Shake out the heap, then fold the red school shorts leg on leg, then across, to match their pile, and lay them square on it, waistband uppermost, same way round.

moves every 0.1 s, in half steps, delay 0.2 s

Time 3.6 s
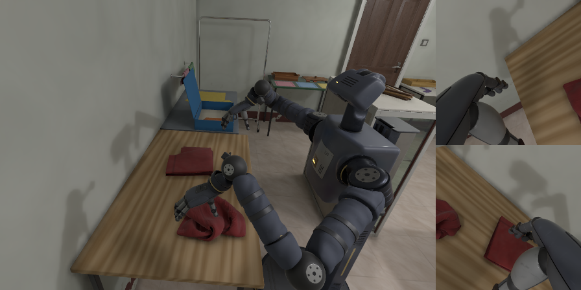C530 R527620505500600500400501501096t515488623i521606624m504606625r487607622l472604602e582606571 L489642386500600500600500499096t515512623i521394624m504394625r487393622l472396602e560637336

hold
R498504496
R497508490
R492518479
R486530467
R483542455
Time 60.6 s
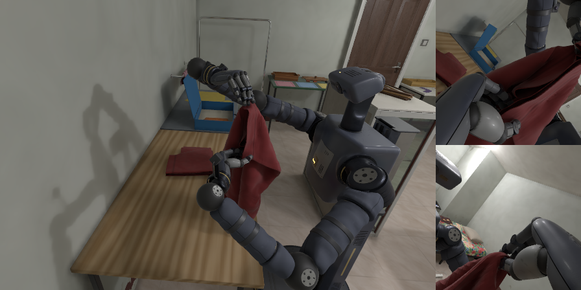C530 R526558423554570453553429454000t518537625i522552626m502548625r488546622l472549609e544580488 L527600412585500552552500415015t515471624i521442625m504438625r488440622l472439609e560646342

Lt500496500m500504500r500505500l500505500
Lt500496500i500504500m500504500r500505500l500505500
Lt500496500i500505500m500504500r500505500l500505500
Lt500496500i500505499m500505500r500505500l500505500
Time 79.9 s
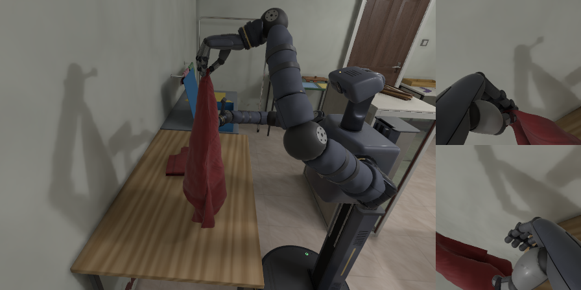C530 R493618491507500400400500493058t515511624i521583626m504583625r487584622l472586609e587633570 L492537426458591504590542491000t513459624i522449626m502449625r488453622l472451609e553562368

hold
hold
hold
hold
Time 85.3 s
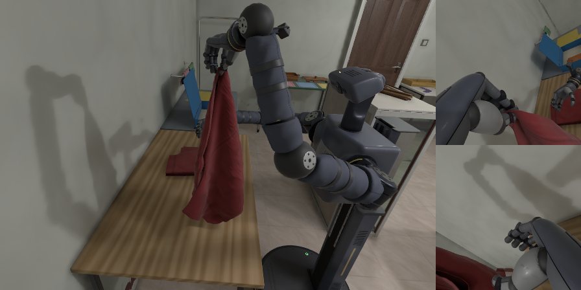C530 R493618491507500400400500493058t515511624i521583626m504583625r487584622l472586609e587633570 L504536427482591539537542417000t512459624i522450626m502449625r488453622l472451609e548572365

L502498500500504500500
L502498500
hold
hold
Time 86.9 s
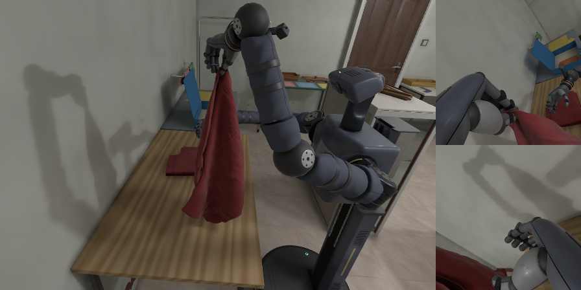C530 R493618491507500400400500493058t515511624i521583626m504583625r487584622l472586609e587633570 L505536428484591539533543416000t512459624i522450626m502449625r488453622l472451609e548572366

hold
hold
hold
hold
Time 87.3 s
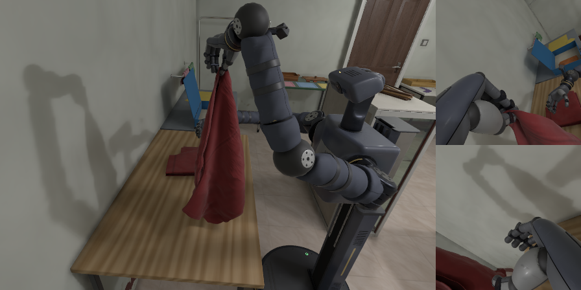C530 R493618491507500400400500493058t515511624i521583626m504583625r487584622l472586609e587633570 L505536428484591539533543416000t512459624i522450626m502449625r488453622l472451609e548572366

hold
hold
hold
hold
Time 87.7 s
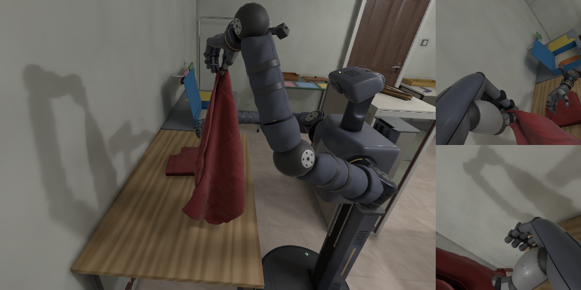C530 R493618491507500400400500493058t515511624i521583626m504583625r487584622l472586609e587633570 L505536428484591539533543416000t512459624i522450626m502449625r488453622l472451609e548572366

hold
hold
hold
hold
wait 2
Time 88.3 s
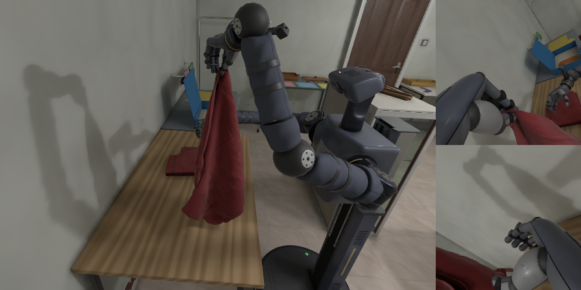C530 R493618491507500400400500493058t515511624i521583626m504583625r487584622l472586609e587633570 L505536428484591539533543416000t512459624i522450626m502449625r488453622l472451609e548572366

hold
hold
hold
hold
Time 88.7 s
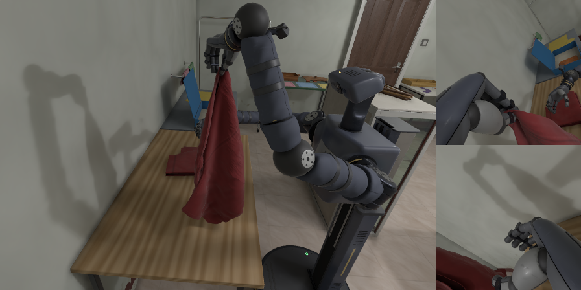C530 R493618491507500400400500493058t515511624i521583626m504583625r487584622l472586609e587633570 L505536428484591539533543416000t512459624i522450626m502449625r488453622l472451609e548572366

hold
hold
hold
hold
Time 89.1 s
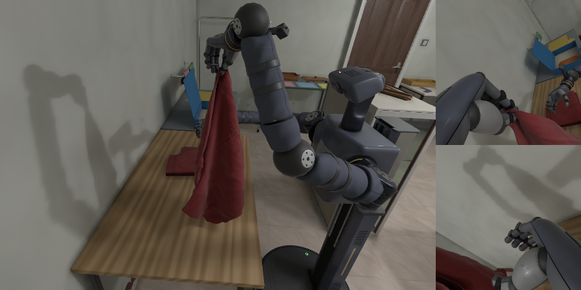C530 R493618491507500400400500493058t515511624i521583626m504583625r487584622l472586609e587633570 L505536428484591539533543416000t512459624i522450626m502449625r488453622l472451609e548572366

hold
hold
hold
hold
hold
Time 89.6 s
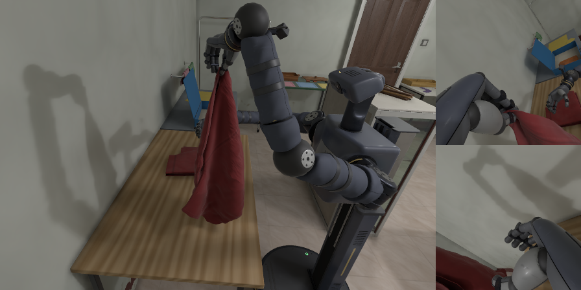C530 R493618491507500400400500493058t515511624i521583626m504583625r487584622l472586609e587633570 L505536428484591539533543416000t512459624i522450626m502449625r488453622l472451609e548572366

hold
hold
hold
hold
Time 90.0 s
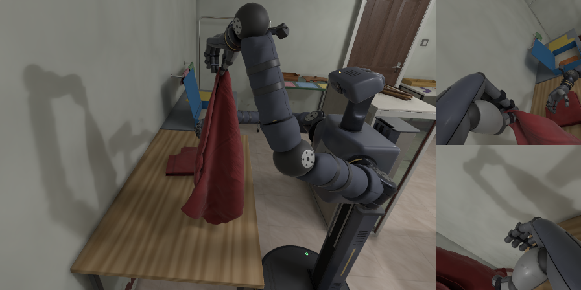C530 R493618491507500400400500493058t515511624i521583626m504583625r487584622l472586609e587633570 L505536428484591539533543416000t512459624i522450626m502449625r488453622l472451609e548572366

hold
hold
hold
hold
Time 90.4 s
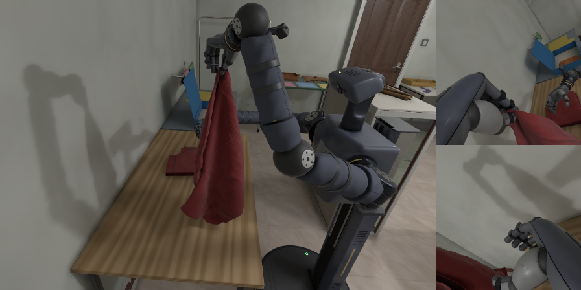C530 R493618491507500400400500493058t515511624i521583626m504583625r487584622l472586609e587633570 L505536428484591539533543416000t512459624i522450626m502449625r488453622l472451609e548572366

hold
hold
hold
hold
hold
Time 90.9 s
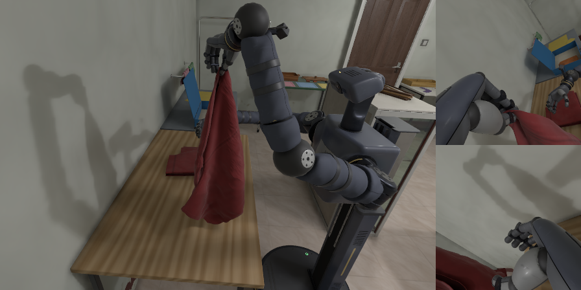C530 R493618491507500400400500493058t515511624i521583626m504583625r487584622l472586609e587633570 L505536428484591539533543416000t512459624i522450626m502449625r488453622l472451609e548572366

hold
hold
hold
hold
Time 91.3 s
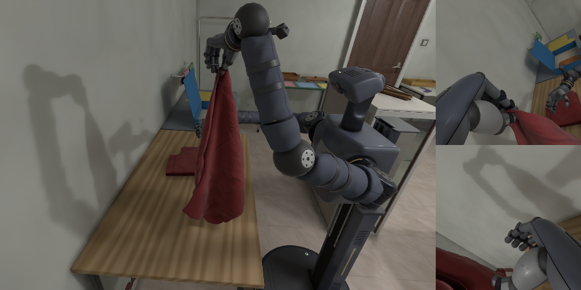C530 R493618491507500400400500493058t515511624i521583626m504583625r487584622l472586609e587633570 L505536428484591539533543416000t512459624i522450626m502449625r488453622l472451609e548572366

hold
R504498496t500506500i500496499m500495500r500495500l500495500
R508496492502500500500
R516492484504500500500i500495500m500495500r500495500l500495500e504498502
R524488478506500500500t500499500i500499500m500499500r500496500l500496500
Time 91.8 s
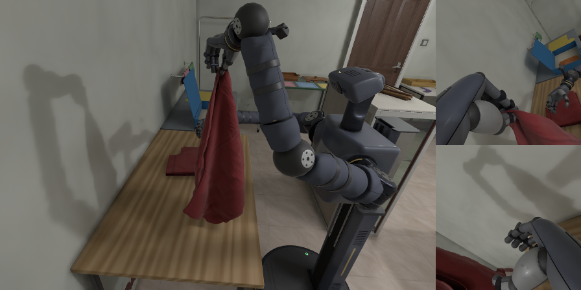C530 R494618490507501400400500493049t515515624i521580625m504579625r487579622l472581609e587633570 L505536428484591539533543416000t512459624i522450626m502449625r488453622l472451609e548572366

R528488470508500500500t500509499i500495500m500498500
R530488466508498500500t500502500i500497500m500497500
R530488466508498502500t501509500i500495500
R528488466508500502500t501518497i500489499m500493499
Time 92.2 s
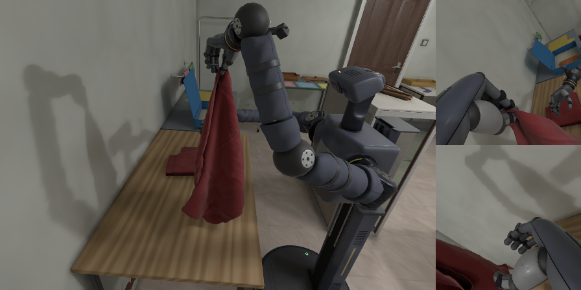C530 R500615484508506400400500492041t515520624i521575625m504576625r488576622l472578609e589630571 L505536428484590539533543416000t512459624i522450626m502449625r488453622l472451609e548572366

R526490464508500500500t500498500i500500501m500500501
R526492464510500500500i500503500m500501500
R524494462510500500500
R520494462508500502500
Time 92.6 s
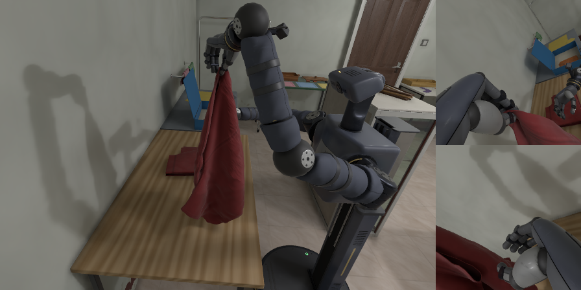C530 R504614477508512401400500492035t515523624i521573626m504574625r488576622l472578609e588624573 L505536428484591539533543416000t512459624i522450626m502449625r488453622l472451609e548572366

R518496462508500502500
R516496462508500500500
R514496462508500500500
R510498462508500500500
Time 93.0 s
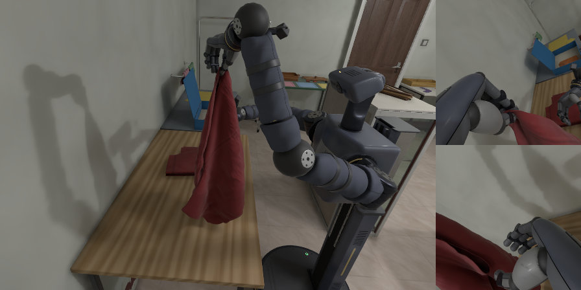C530 R508613469508518402400500492042t515519624i521575625m504575625r488576622l472578609e586619573 L505536428484591539533543416000t512459624i522450626m502449625r488453622l472451609e548572366

R508500460506500500500e474476488
R508500460504500500500e476478490
R508504460e474486486
R504506460e472498484
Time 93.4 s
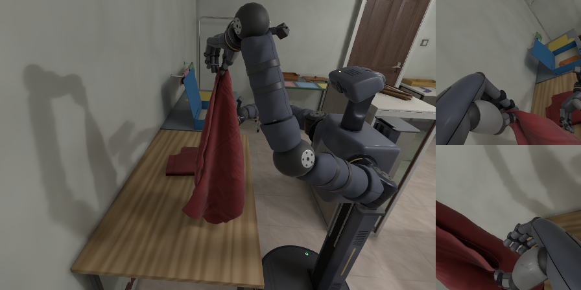C530 R510613460508522403400500492042t515518624i521575625m504575625r488576622l472578609e581614570 L505536428484590539533543416000t512459624i522450626m502449625r488453622l472451609e548572365

R504508460e470504480
R504512460
R504510462
R502508468
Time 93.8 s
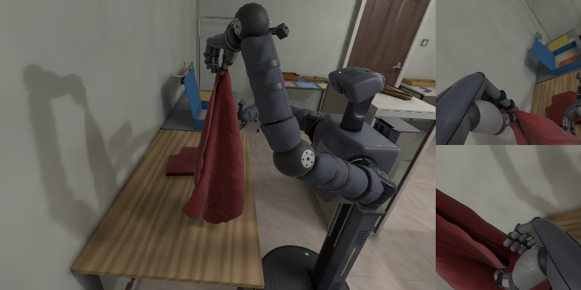C530 R511615451508523403400501492042t515518624i521575625m504575625r488576622l472578609e575615567 L505536428484591539533543416000t512459624i522450626m502449625r488453622l472451609e548572366

R500506478
R500504486
hold
hold
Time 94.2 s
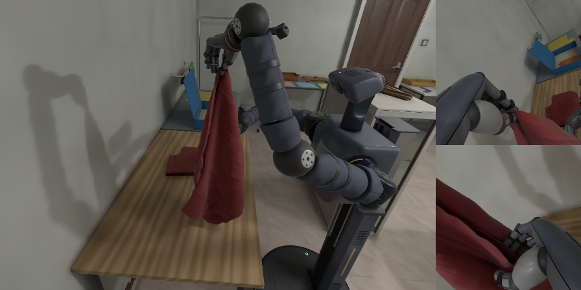C530 R511617446508523403400501492042t515518624i521575625m504575625r488576622l472578609e571619563 L505536428484591539533543416000t512459624i522450626m502449625r488453622l472451609e548572366

R500500500
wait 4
Rr500499500l500499500
Rt500504500i500496500m500496500r500495500l500495500
hold
Ri500496500m500496500r500494500l500495500
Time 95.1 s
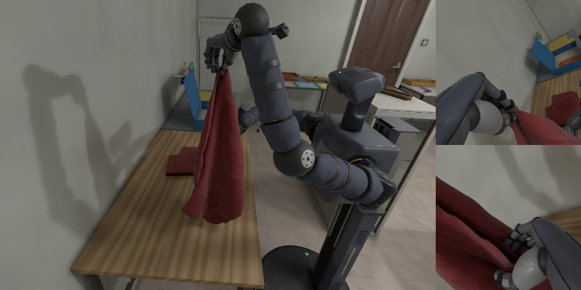C530 R511617446508523403400501492041t515519624i521574625m504574625r488575622l472576609e570619563 L505536428484591539533543416000t512459624i522450626m502449625r488453622l472451609e548572366

Rt500503500i500496500m500496500r500494500l500495500
Rt500503500i500496500m500496500r500494500l500495500
Ri500496500m500496500r500494500l500495500
Rt500503500i500496500m500496500r500494500l500495500
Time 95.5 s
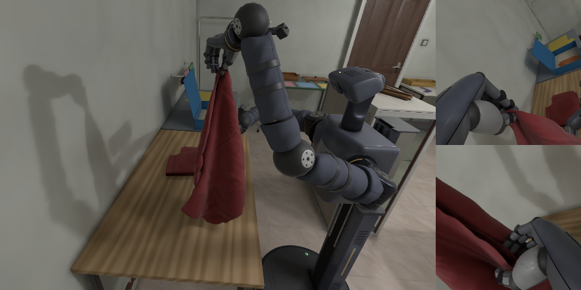C530 R511617446508523403400501492032t515523624i521570625m504570625r488568622l472570609e570619563 L505536428484591539533543416000t512459624i522450626m502449625r488453622l472451609e548572366

Rt500503500i500496500m500496500r500494500l500495500
Rt500503500i500496500m500496500r500494500l500495500
Rt500503500i500496500m500496500r500494500l500495500
Rt500504500i500496500m500496500r500494500l500495500
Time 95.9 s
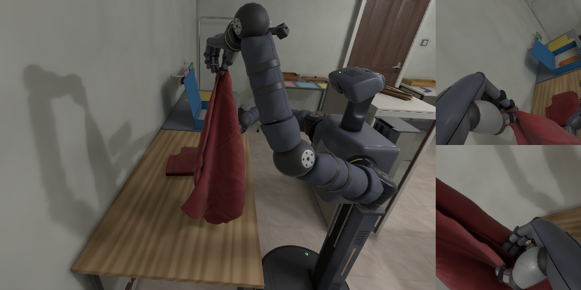C530 R511617446508523403400501492023t515527624i521564625m504564625r488560622l472563609e570619563 L505536428484590539533543416000t512459624i522450626m502449625r488453622l472451609e548572366

Ri500496500m500495500r500494500l500495500
R502500500t500504500i500496500m500495500r500494500l500494500
Rt500504500i500496500m500495500r500494500l501494500
Rt500504500i500495500m500495500r500494499l501494500
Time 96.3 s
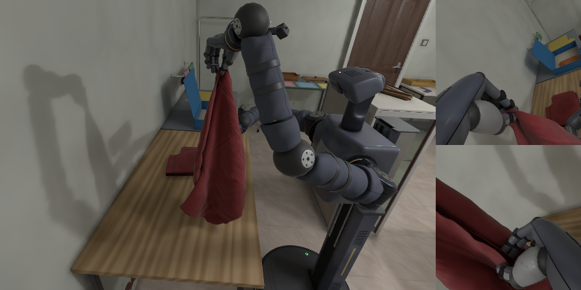C530 R511617446508523403400501492014t515530624i521559625m504558625r487553622l472557609e570619563 L505536428484590539533543416000t512459624i522450626m502449625r488453622l472451609e548572366

Rt500504500i500495500m500495500l501494500
Rt499504500i500495500m500495500
Rt499504500i500495500m500495500
Rt500505500i500495500m500495500
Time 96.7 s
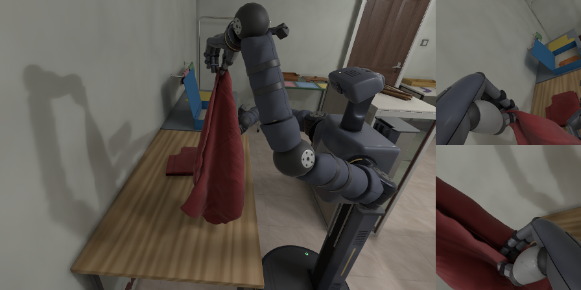C530 R511617446508523403400501492005t516534624i521555625m504553625r487547621l473551610e571619563 L505536428484591539533543416000t512459624i522450626m502449625r488453622l472451609e548572366

Rt500506500i500494499m500495500
Rt500507500
Rt500505499i499496499m500498499
Rt502522492i498488495m501492496
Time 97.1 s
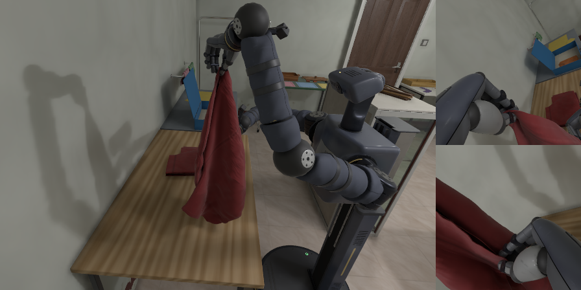C530 R511617446508523403400501492000t515535625i522551626m504550627r487547621l473549609e571619563 L505536428484591539533543416000t512459624i522450626m502449625r488453622l472451609e548572366

Rt504536482i497480490m501488493
Rt506544476i497475488m502486492
hold
hold
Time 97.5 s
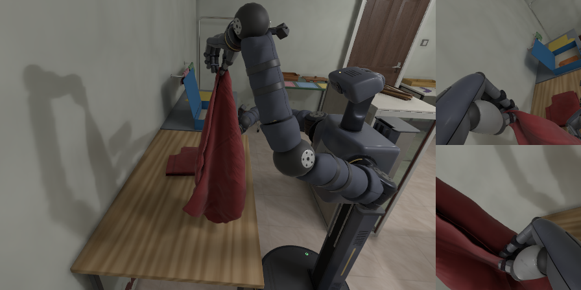C530 R511617446508523403400501492000t516537625i521551626m507550627r487547621l473549609e571619563 L505536428484590539533543416000t512459624i522450626m502449625r488453622l472451609e548572366

Rm502488493
hold
hold
hold
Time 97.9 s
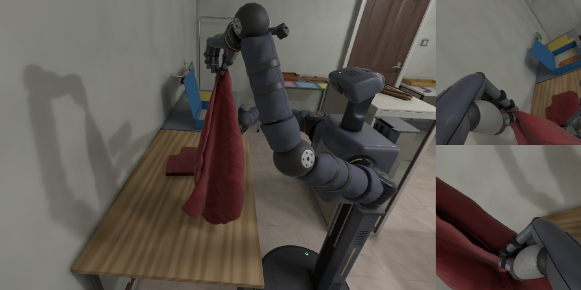C530 R511617446508523403400501492000t516539625i522551626m503547625r487547621l473549609e571619563 L505536428484590539533543416000t512459624i522450626m502449625r488453622l472451609e548572366

hold
hold
R500496504502500502500 L502498496500498500500
R498492508506502502500 L500498492500494500500
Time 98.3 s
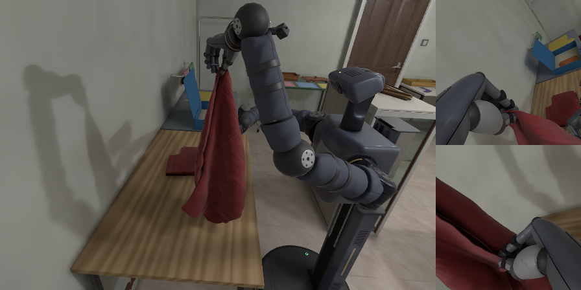C530 R511617446508523403400501492000t516539625i522551626m504547626r487547621l473549609e571619563 L505536428484590539533543416000t512459624i522450626m502449625r488453622l472451609e548572366

R496488514510504502500 L500500486500490500500
R494482520514506504500 L500500480500488500500
R490476526518508504500 L500500474500484500500
R490472528522508504500 L498502472500480500500
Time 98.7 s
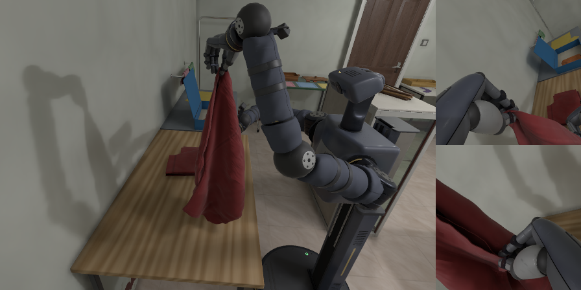C530 R510615448506528404400500494000t516539625i522551626m504547626r487547621l473549609e571616565 L504536426482591538537542418000t512459624i522450626m502449625r488453622l472451609e548573363

R488470530522508506500 L498504472500480500500
R488470528522510506500 L498504472500480500500
R488470528522510504500 L496504472500480500500
R490468526522508504500 L496506474500480500500
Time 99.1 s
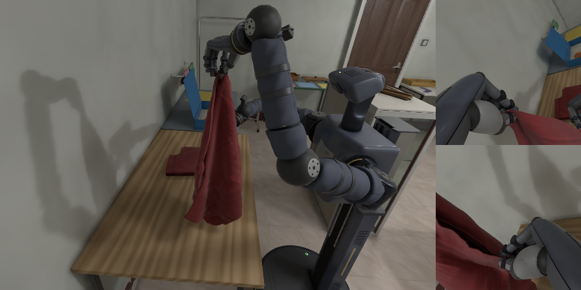C530 R507610455498542409400496500000t516539625i522551626m504547626r487547621l473549609e573608566 L504537420477591536549542424000t512459624i522450626m502449625r488453622l472451609e550574357

R490468524522508506500 L496506476500480500500
R490468524522510506500e498462494 L498506478500480500500
R490466522522510504500 L496506478500480500500
R490466520520508504500 L496506480500480500500e512502476
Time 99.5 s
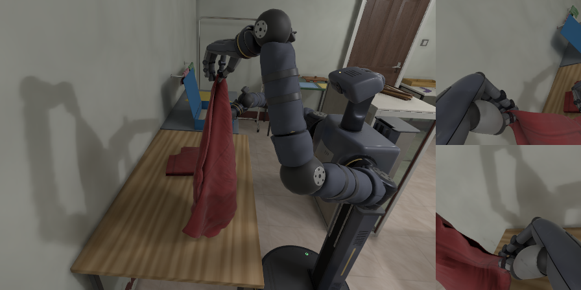C530 R504603461490558419401492507000t516539625i522551626m504547626r487547621l473549609e573602565 L502539413471590531561543433000t513459624i522450626m502449625r488453622l472451609e551576353

R490466520520508506500 L496508480500480500500
R488466520522510506500 L496508482500480500500
R490464516522510506500 L494508484500480500500
R490464516522508506500 L494508486500480500500
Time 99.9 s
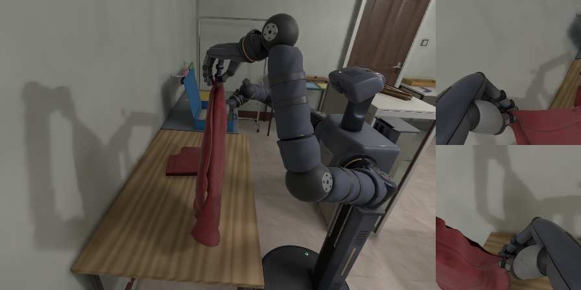C530 R502597466484568429401488511000t516539625i522551626m504547626r487547621l473549609e571595563 L501541409467590527569543442000t513459624i522450626m502449625r488453622l472451609e553577348

R490464514522506506500 L494508486500480500500
R490464514522504506500 L494508486500480500500
R490464514524502508500 L494510486498480500500
R490462512524502508500 L492512488498482500500
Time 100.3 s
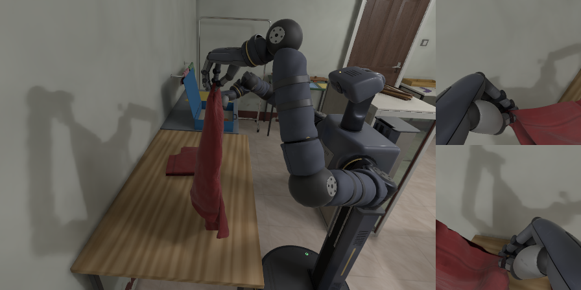C530 R499590469477578442403482514000t516539625i522551626m504547625r487547621l473549609e569588560 L499543406464590522577543453000t513459624i522450626m502449625r488453622l472451609e554577346

R490460512522504508500 L492512488500482500500
R490460512522504508500 L492514488500480500500
R492460510522502506500 L492516490500480500500
R492458510522502506500e498462478 L490516490500480500500
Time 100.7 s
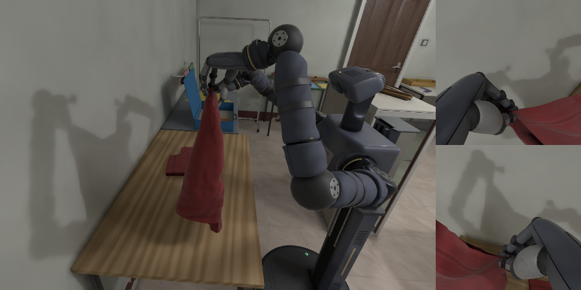C530 R497582473472585457404474512000t516539625i522551626m504547625r487547621l473549609e567582556 L497546403461591517583542464000t513459624i522450626m502449625r488453622l472451609e554578344

R490456510524502508500 L490516490500480500500
R490456510524504508500 L490516490500480500500
R492456508522504508500 L490518492500480500500
R492456506522502508500 L488520492500482500500
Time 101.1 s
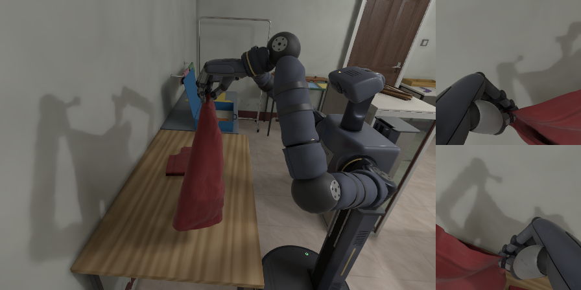C530 R494574476467590473406468508000t516539625i522551626m504547625r487547621l473549609e567574551 L495549401459591511588542477000t513459624i522450626m502449625r488453622l472451609e555579344

R490456506522502508500 L488520494500482500500
R492456506522504508500 L488518494500480500500
R492460504522502508500 L490516496500482500500
R494464504518502506500 L492514498500486500500
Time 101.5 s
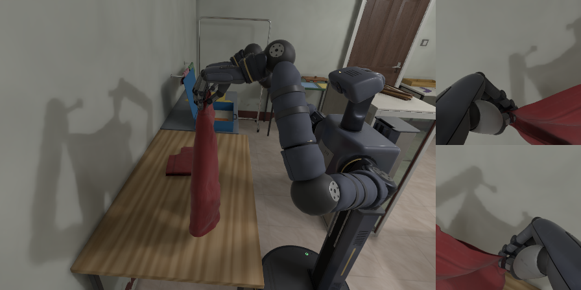C530 R492564478462592488408462504000t516539625i522551626m504547625r487547621l473549609e566568545 L492554399458591505590542490000t513459624i522450626m502449625r488453622l472451609e554580344

R496474502512502504500 L494512498498490500500
R498484500508500504500 L496506500498494500500
R500492500504500502500 L500502500500496500500
hold
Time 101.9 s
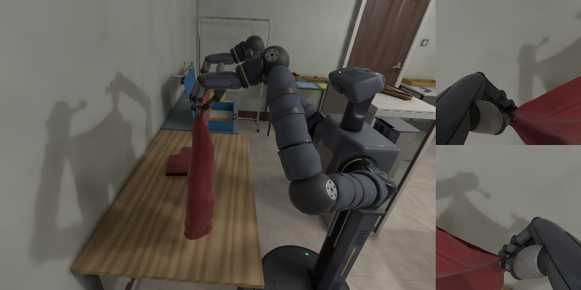C530 R490558479458591500409458501000t516539625i522551626m504547625r487547621l473549609e566564542 L490557398458591500591542498000t512459624i522450626m502449626r488453622l472451609e553580344

hold
R502500500
hold
hold
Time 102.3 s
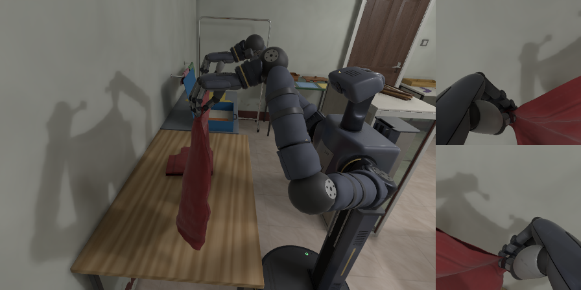C530 R490557479458591501409458501000t516539625i522551626m504547625r487547621l473549609e566564541 L490557398458591500591542499000t512459624i522450626m502449626r488453622l472451609e553580345

hold
hold
hold
hold
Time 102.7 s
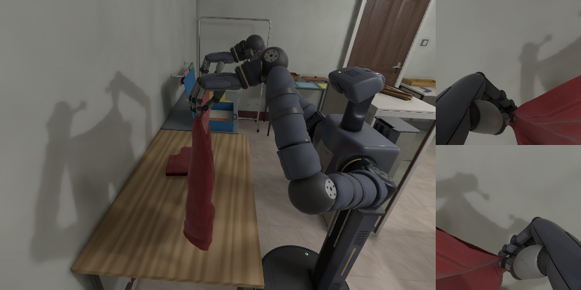C530 R490557479458591501409458501000t516539625i522551626m504547625r487547621l473549609e566564541 L490557398458591500591542499000t512459624i522450626m502449626r488453622l472451609e553580345

hold
hold
hold
hold
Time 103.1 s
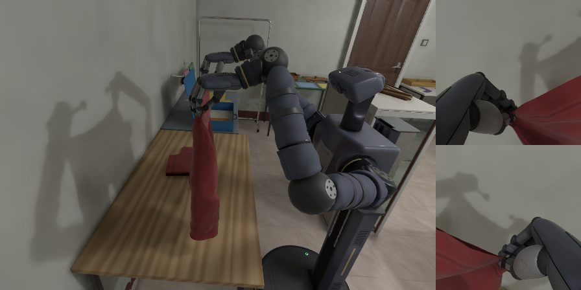C530 R490557479458591501409458501000t516539625i522551626m504547625r487547621l473549609e566564541 L490557398458591500591542499000t512459624i522450626m502449626r488453622l472451609e553580345

hold
hold
hold
R486464504e502480482 L486464496
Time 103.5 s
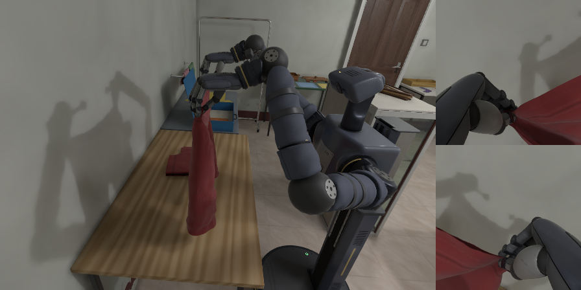C530 R490557479458591501409458501000t516539625i522551626m504547625r487547621l473549609e566564541 L490557398458591500591542499000t512459624i522450626m502449626r488453622l472451609e553580345

R470428506e500466460 L470430492
R458406504e493458438 L458406494
R454408502 L454406498
R468438500 L468438500
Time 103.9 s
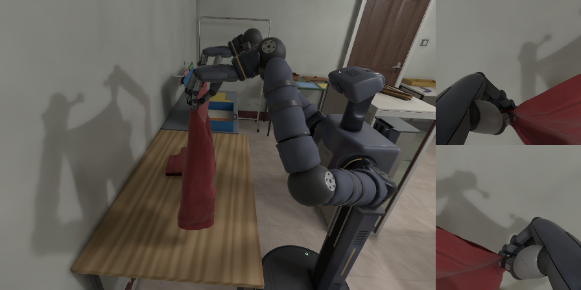C530 R486548480458591500409458501000t516539625i522551626m504547625r487547621l473549609e565558534 L485548397458591500591542499000t512459624i522450626m502449626r488453622l472451609e553572352

R492486500 L492486500
R522546502 L522546498
R544592502 L544594498e499566424
R554616502 L552616500
